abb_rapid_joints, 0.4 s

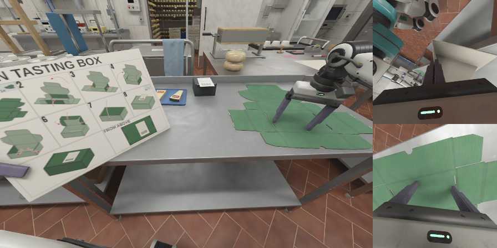R joints 95 33 -84 52 -95 95 -150, 628 -324 836, 9 -2 -100, 19 98 0, 110. L joints 87 131 -82 109 144 -92 -45, 212 437 894, 30 -70 -65, 54 69 -49, 3. Torso joints 195. Base. Head 13 41. Camera 152 18 1172, 73 16 -66, 22 -98 0
T_ROB_R: MoveAbsJ [94.8,33.4,-83.7,52.1,-94.8,95.0,-150.4], vmax, fine, tool0;
T_ROB_R: g_MoveTo 109.9;
T_ROB_L: MoveAbsJ [86.6,130.6,-81.5,108.7,143.8,-91.7,-44.9], vmax, fine, tool0;
T_ROB_L: g_MoveTo 2.7;
Set_torso [195.4];
Set_base [0.0,0.0,0.0];
Set_head [12.6,41.3];

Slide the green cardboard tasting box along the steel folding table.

T_ROB_R: MoveAbsJ [94.1,32.4,-83.7,55.1,-94.7,95.0,-144.5], vmax, fine, tool0;
T_ROB_R: g_MoveTo 110.0;
T_ROB_L: MoveAbsJ [87.3,141.3,-82.8,108.4,144.0,-91.2,-44.4], vmax, fine, tool0;
T_ROB_L: g_MoveTo 0.0;
